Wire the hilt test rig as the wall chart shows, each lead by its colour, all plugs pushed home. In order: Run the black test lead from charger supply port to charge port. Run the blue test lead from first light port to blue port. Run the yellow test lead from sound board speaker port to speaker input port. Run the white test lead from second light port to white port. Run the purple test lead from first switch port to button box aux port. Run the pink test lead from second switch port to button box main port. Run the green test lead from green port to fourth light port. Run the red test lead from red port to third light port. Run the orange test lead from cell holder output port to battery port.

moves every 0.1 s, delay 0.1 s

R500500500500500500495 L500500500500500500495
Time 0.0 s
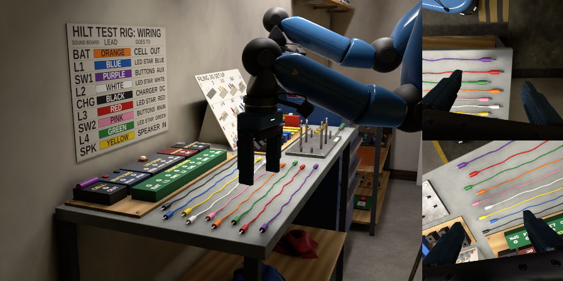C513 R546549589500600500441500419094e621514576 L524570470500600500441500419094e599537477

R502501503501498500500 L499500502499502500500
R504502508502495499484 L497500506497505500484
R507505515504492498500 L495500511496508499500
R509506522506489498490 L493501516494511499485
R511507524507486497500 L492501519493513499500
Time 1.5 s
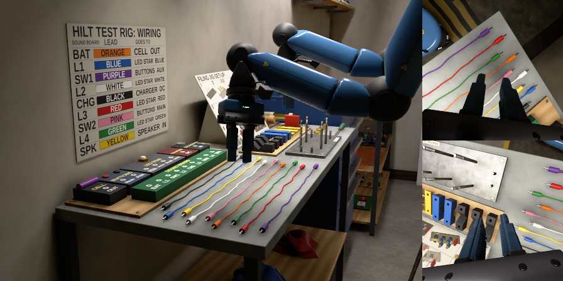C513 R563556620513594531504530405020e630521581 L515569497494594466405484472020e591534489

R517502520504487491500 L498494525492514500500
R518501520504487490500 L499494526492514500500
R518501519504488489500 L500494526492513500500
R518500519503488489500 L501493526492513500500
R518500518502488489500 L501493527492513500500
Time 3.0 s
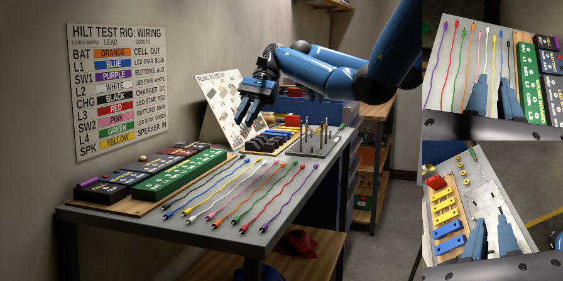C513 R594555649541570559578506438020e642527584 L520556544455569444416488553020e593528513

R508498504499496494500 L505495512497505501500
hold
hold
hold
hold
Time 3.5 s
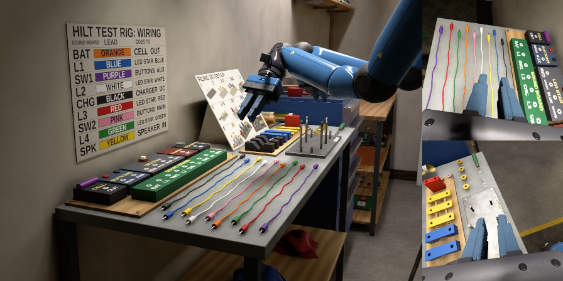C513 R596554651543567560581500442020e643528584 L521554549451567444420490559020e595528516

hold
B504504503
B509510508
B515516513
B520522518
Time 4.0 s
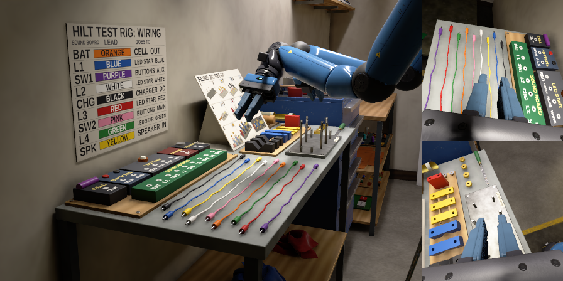C513 R591554649542568561582500443020e639528583 L518553546451566443419490557020e592528515

B524527522
B527530525
B529531526
R501499500 B529532526
B528531526
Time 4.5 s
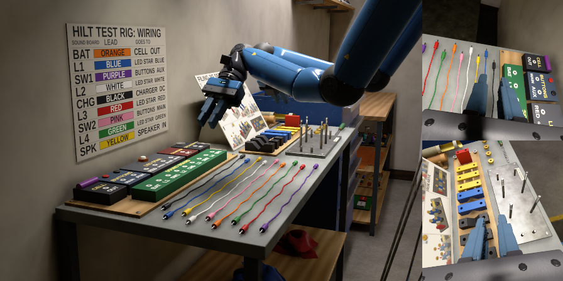C513 R557554636537567564587500451020e614528576 L493554527457567439414490550020e572528504

B526529524
B523525521
B519521518
B515516514
B509509508
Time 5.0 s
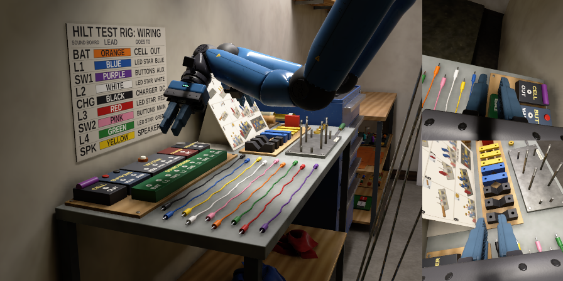C513 R528554622531567567591500458020e588528566 L473554508463567436410490542020e553528491

hold
hold
hold
hold
hold
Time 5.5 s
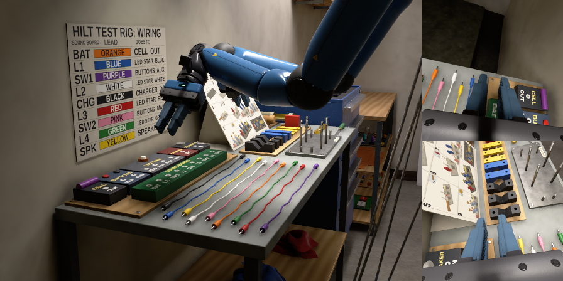C513 R526554622530567567591500459020e584528565 L473554506463567435410490541020e550528489

hold
hold
hold
hold
hold
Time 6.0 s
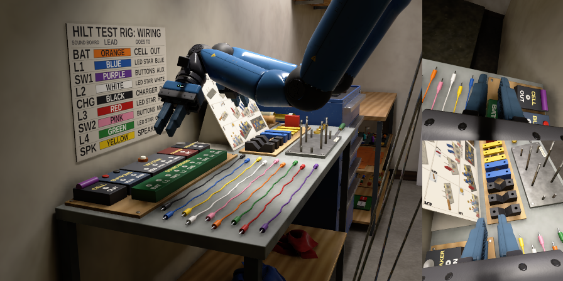C513 R525554621530567567591500459020e584528565 L472554506463567435410490541020e550528489

R500501500 L500501500
R499505499e500506500 L499506499e500506500
R499510499e500512500 L499511499e500512500
R500511500e500513500 L500511500e500513500
R501507501e500507500 L501506501e500507500
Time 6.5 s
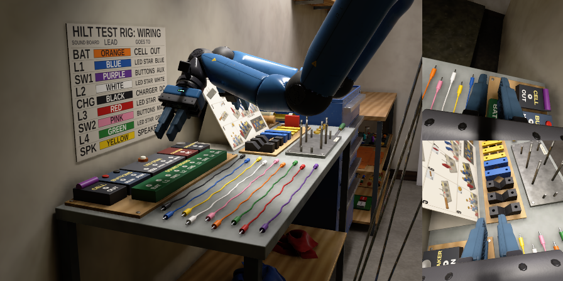C513 R525557621530567567591500459020e584531565 L472557506463567435410490541020e550530489

hold
hold
hold
L500500499
hold
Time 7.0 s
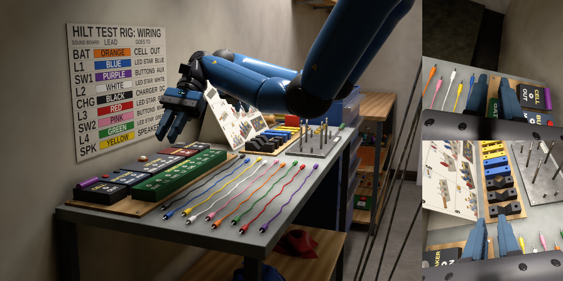C513 R526558621530567567591500459020e584532565 L472558506463567435410490541020e550532489

R500507499 L500508499500500499500
R501518498 L502519498499500498500
R502532498 L503531498499500498500
R501543498 L502542498499500497500
R501549499 L501549499498500496500
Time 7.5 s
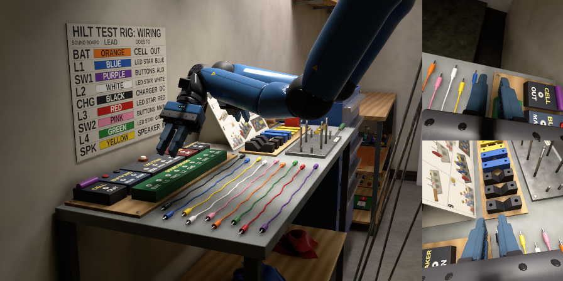C513 R526569621531567568591500459020e586533564 L473569505465567435409493541020e551532488

R500550499 L500550500498500496500
R500542499 L501542500499501497500
R500531500 L501531500500501498500
R500517500 L501518500
R501505499
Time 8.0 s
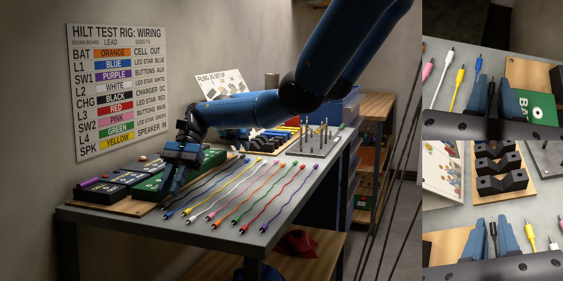C513 R526591621531567568591500459020e584532565 L473592505469567432409500542020e547530491

L501500500
hold
R500500500 L500500500
R499506501 L499506501500499499500
R498514501 L498513502
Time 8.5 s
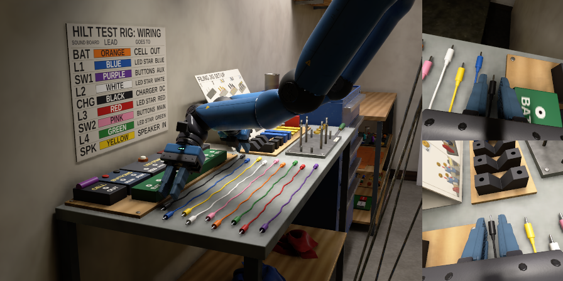C513 R526592620530567568591500459020e584532565 L473592505469567433409500542020e547529491

R498514501 L498514502
R499510500 L499510501
R500506499 L500505500
hold
L501502500
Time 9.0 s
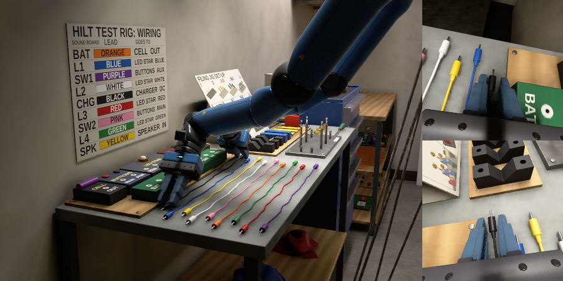C513 R525597621530567568591500459019e581530565 L473597506469567433409500541020e543526495

R500502500499500500480 L500502500500500500480
hold
hold
hold
R500502500
hold
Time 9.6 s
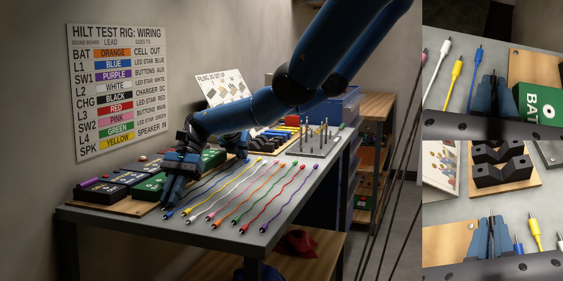C513 R526597621530567568591500459011e581530565 L473597505469567432409500541011e544526495

hold
hold
R499496500497502503500 L498496501505498501500
R499490501495505507500 L498489501509496501500
R497482501493507510500 L499481502512494501500
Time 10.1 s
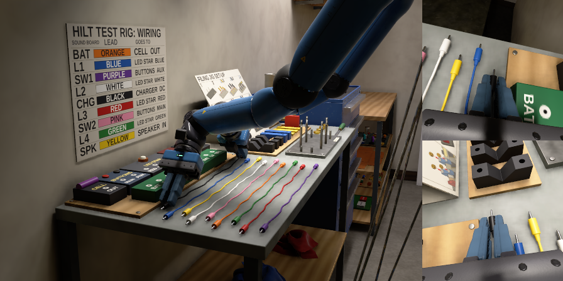C513 R525596621529570565590502457010e582531565 L472596506470570435408497539011e544527493

R496476500492508512500 L500475504515492502500
R494473498491508513500 L501471508516491502500
R491472498491508513500 L502471512515491502500
R487474497491508513500 L501474516515491502500
R484477497491508513500 L501477519516491502500
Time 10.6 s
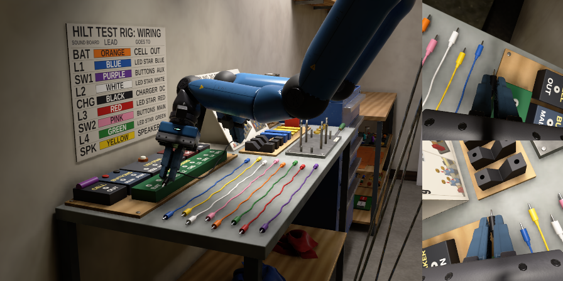C513 R521583620519586548581514443010e586533568 L473582510476585454404484522011e548532486

R481479496491508513500 L502480522516491502500
R480480495491508513500 L503482523516491501500
R479483493491508513500 L504484524516492502500
R478486493491508513500 L504487525516492502500
R478489493491508513500 L504490525516491502500
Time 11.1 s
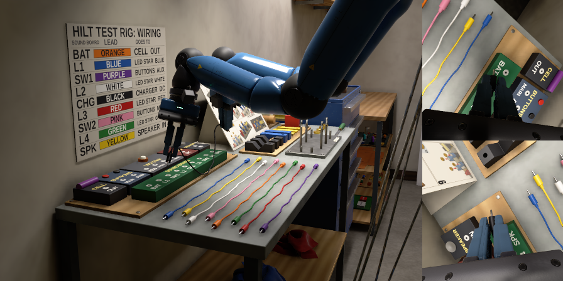C513 R510572617503595530566521428010e583531571 L474572523478595478403477499011e547532486

R477491493490508514500 L504492526516491502500
R476493493490508514500 L504494526516492502500
R477495493491508513500 L505496526516492502500
R477497493491508513500 L505498526516492502500
R477499493491508514500 L505499526516492502500
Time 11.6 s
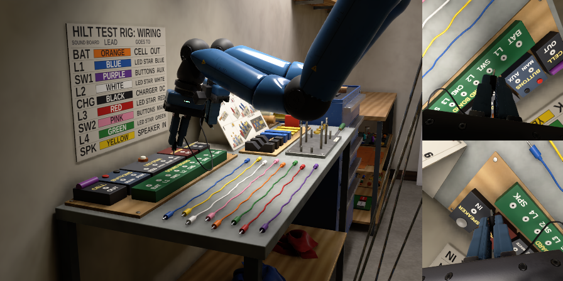C513 R497568613482597514548521415010e580528575 L476568538475597503406477476011e549532486

R477501493491508514500 L505501526517491502500
R478504492491508514500 L505503525517491502500
R479506493491508513500 L505506524516492502500
R480508493491508513500 L505508523516492502500
R481512494491508514500 L505511522516492502500
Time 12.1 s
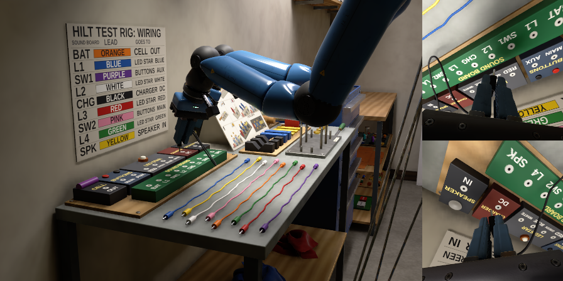C513 R485570609459591501529515405010e581528576 L479570552469591528413484454011e554535483

R483515495491507514500 L505514521516492502500
R488516496491507514500 L505516516517491502500
R492516497492508513500 L504516511516491503500
R496515498493507511500 L502515506513493502500
R499513499495504508500 L501513502509496501500
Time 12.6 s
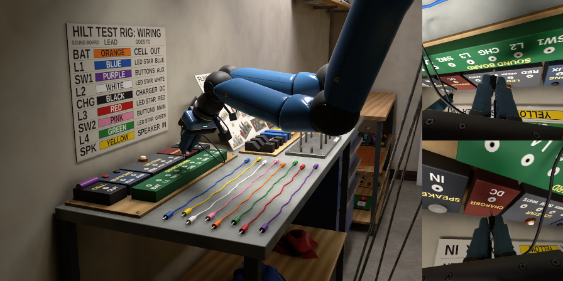C513 R477579606437578494512503401010e586531575 L481578561459578548422497437011e561539478

R500509500498502504500 L501510500505498501500
R501506500 L501507500
R500503500
L500501500
L500500500
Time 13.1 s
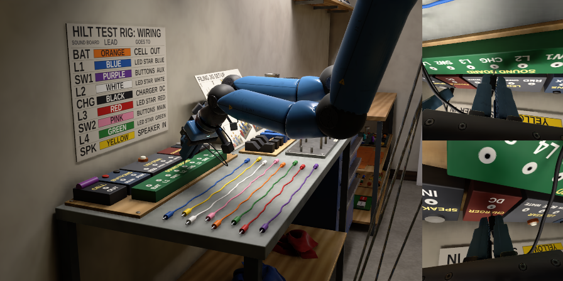C513 R477582606433574494509500400010e588533575 L481582562457574551424500435011e564540476

hold
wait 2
R501501499 L500501500
R501502498 L500503500
R501502499 L501505500
R500502500 L501505500
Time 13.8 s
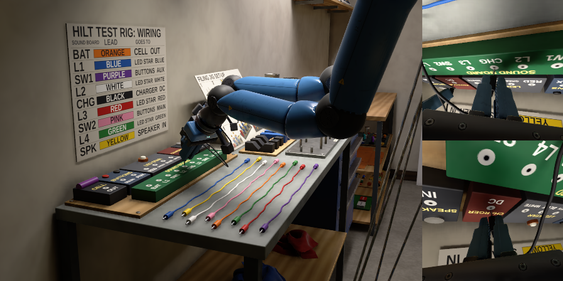C513 R477583606433574494510500400010e588533574 L481583562457574551424500435011e564540476

R500504500 L500503500
R500505500
hold
hold
hold
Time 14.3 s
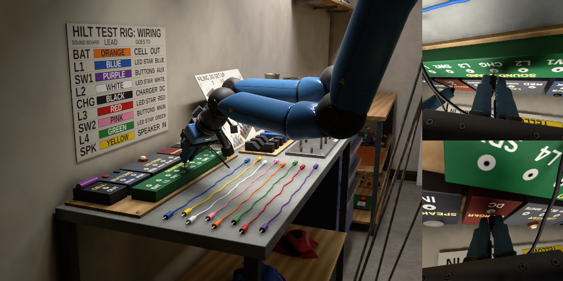C513 R477584606433574494509501400010e588533574 L481584562456574551424500435011e564540476

R501508500 L500507500
R502514500499500498500 L501513499499500499500
R502517500500500497500 L501517499498500498500
R501519499500500496500 L501518499497500497500
R501520499 L501520499496500497500
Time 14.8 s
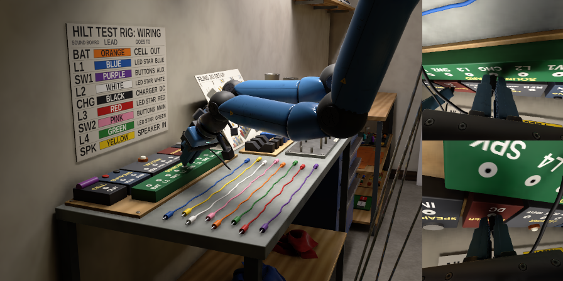C513 R477586606432574494509501400011e587532575 L481587562456573552424500435011e563540476

R501518500499500495500 L500517500
R501509500499500497500 L500508500498500498500
R500502499500500499500 L499501501499500499500
R500497499500500500500 L499496501500500500500
R500494499 L500493501
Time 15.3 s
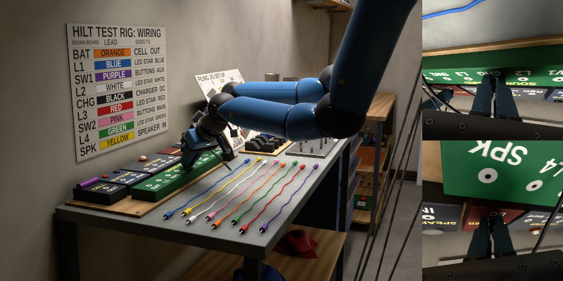C513 R477588606433574494509501400011e587532575 L481588562457575550424500435011e563540476

R500496499 L500495501
R500499500 L500498501
R500500500500500501500 L500499500
L500499500501501500500
hold
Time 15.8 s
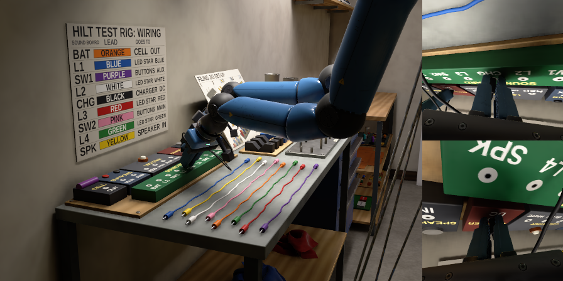C513 R477588606434574494509500400011e587532575 L481588562456574551424500435011e563540476

L500499500500500500500
hold
R500500499500500500510 L500499500500500500510
R500500499500500500509 L500499500500500500509
hold
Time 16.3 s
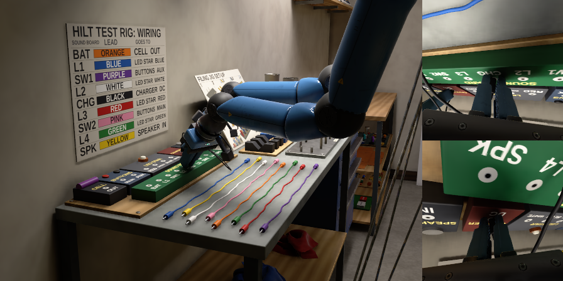C513 R477588606434575494509500400011e587532575 L481588562457575551424500435011e563540476

hold
R501499500 L501499499
R504493501 L504492496
R508486501501499499500 L506483493499501500500
R510478500504497496500 L507475491495503500500
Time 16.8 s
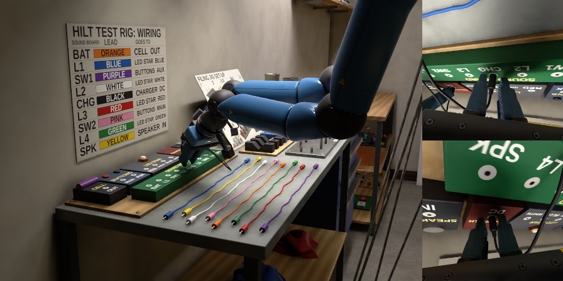C513 R478586606434575494509500400020e588533574 L482585561457575551424500435020e564540475

R510473499507495493500 L507469490490505501500
R510472498509493491500 L506467488487507501500
R510473498510492489500 L504467487485509501500
R510474499511492488500 L501470484484509500500
R511474499511492488500 L500472481483508500500
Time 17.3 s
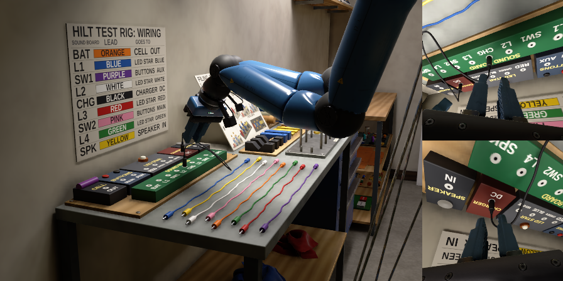C513 R484571605446584500522513403020e588533573 L485568554462584539416486447020e563540476

R514474499511492488500 L498475477483508500500
R516476499511493487500 L497479474483508500500
R518478499511493487500 L496483471483508500500
R521481500511492487500 L495487469483508499500
R524486500511493487500 L495492467482507499500
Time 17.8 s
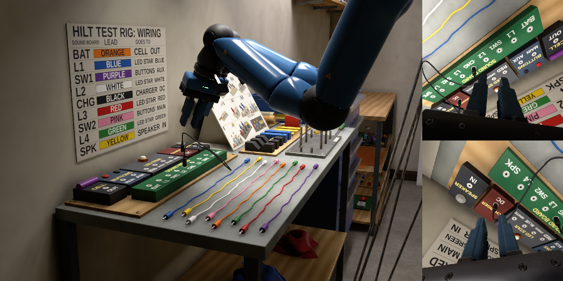C513 R493558605466593512540526412020e584531572 L484556540466593516410473467020e557537481

R526491500510493486500 L494496467482507499500
R527497500510493486500 L494500467483507499500
R528501501510493486500 L493504466483507498500
R528507501510493486500 L493507466483507498500
R528512501510494486500 L494509467483507498500
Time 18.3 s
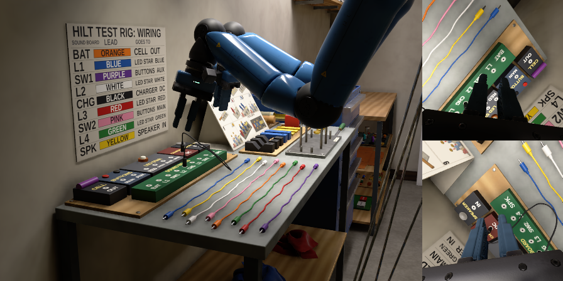C513 R508556606487595528558530424020e585532569 L480556522469595490406469490020e554536482

R526516502509494486500 L494513467483507498500
R524520501509493485500 L494516468483507497500
R521523501509493485500 L495520470483507497500
R519526500508494485500 L495523472483507497500
R516528500508494486500 L495525474484507497500
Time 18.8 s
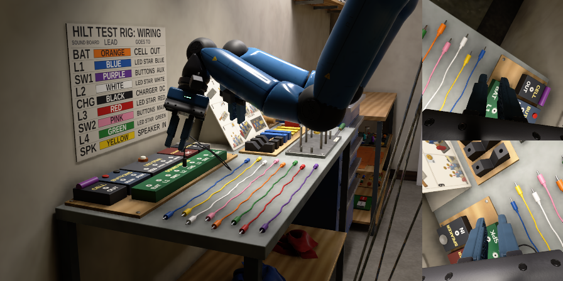C513 R521567607508589544575524438020e591536564 L478565504472589464404475513020e554537479

R514530500508493486500 L496528476484507497500
R512531500508493486500 L497532480484508496500
R509531500508493486500 L498534484484508496500
R506529499507493485500 L499532488484507497500
R504525499507494486500 L500529493485507497500
